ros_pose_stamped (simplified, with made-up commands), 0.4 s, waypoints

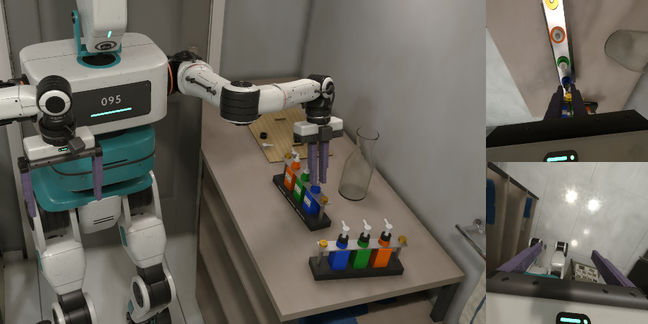R 332 -168 257, 0 0 -100, 0 -100 0, 128. L 356 508 133, 32 -3 -95, 9 100 -1, 18. Base. Camera 1310 -381 1088, -67 45 -58, 49 87 10
right_pose: {position: {x: 0.3325, y: -0.1681, z: 0.2571}, orientation: {x: -1.000, y: 0.000, z: 0.000, w: 0.000}}
right_gripper: {position: 0.1280}
left_pose: {position: {x: 0.3559, y: 0.5078, z: 0.1333}, orientation: {x: 0.043, y: 0.986, z: -0.011, w: 0.162}}
left_gripper: {position: 0.0185}
base: {forward: 0.0000, left: 0.0000, turn_left: 0.000}

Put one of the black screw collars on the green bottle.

right_pose: {position: {x: 0.3325, y: -0.1681, z: 0.2572}, orientation: {x: -1.000, y: 0.000, z: 0.000, w: 0.000}}
left_pose: {position: {x: 0.3530, y: 0.5084, z: 0.1659}, orientation: {x: 0.043, y: 0.986, z: -0.010, w: 0.159}}
